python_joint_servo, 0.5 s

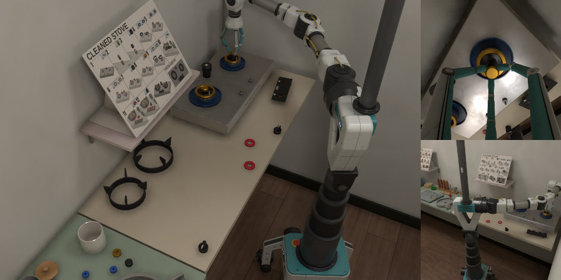R joints 92 83 -80 50 -97 98 -16, 420 -752 146, 0 1 -100, -96 30 0, 26, tips 0 -16 199, 18 11 199, -17 11 199. Torso joints 378. Base. Camera 458 1172 1434, 3 -71 -70, -100 -4 0
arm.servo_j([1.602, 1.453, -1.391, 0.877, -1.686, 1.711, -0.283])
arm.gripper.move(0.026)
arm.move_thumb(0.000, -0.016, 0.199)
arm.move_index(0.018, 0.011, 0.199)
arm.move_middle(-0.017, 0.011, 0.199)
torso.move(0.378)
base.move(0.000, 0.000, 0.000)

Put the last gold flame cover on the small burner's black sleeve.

arm.servo_j([1.587, 1.450, -1.396, 0.862, -1.689, 1.685, -0.295])
arm.gripper.move(0.011)
arm.move_thumb(0.000, -0.007, 0.197)
arm.move_index(0.005, 0.003, 0.194)
arm.move_middle(-0.003, 0.003, 0.194)
